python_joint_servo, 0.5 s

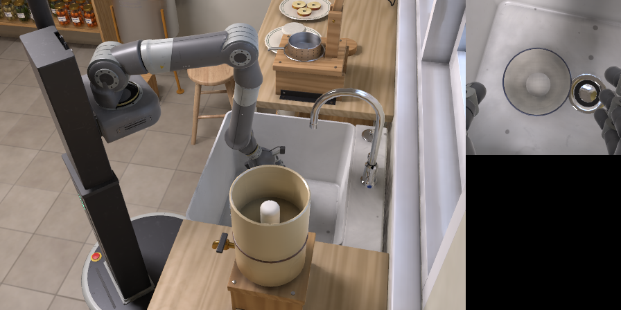R joints 34 76 8 113 26 -49 93, 515 -234 136, 44 -30 -85, -58 -81 -1, 142, tips 0 -84 176, 30 81 178, 0 82 178, -30 81 178. Torso joints 867. Camera -226 -1270 1520, 33 64 -70, 86 -51 -6
arm.servo_j([0.587, 1.321, 0.144, 1.979, 0.446, -0.856, 1.621])
arm.gripper.move(0.142)
arm.move_thumb(0.000, -0.084, 0.176)
arm.move_index(0.030, 0.081, 0.178)
arm.move_middle(0.000, 0.082, 0.178)
arm.move_ring(-0.030, 0.081, 0.178)
torso.move(0.867)

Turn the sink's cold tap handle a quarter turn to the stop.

arm.servo_j([0.800, 1.074, 0.171, 2.204, 0.338, -0.818, 1.706])
arm.move_thumb(0.000, -0.084, 0.175)
arm.move_middle(0.000, 0.081, 0.178)
